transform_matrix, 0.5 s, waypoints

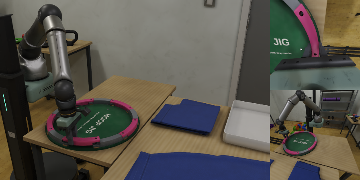R -288 -494 28, 2 -5 -100, -99 -13 -2, 25. Camera -1066 -1135 685, 83 38 -41, 42 -91 0
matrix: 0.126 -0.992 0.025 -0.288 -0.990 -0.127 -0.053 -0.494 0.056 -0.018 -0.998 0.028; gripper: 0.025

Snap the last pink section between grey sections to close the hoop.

matrix: 0.126 -0.992 0.002 -0.288 -0.992 -0.126 -0.006 -0.493 0.007 -0.001 -1.000 0.019; gripper: 0.000
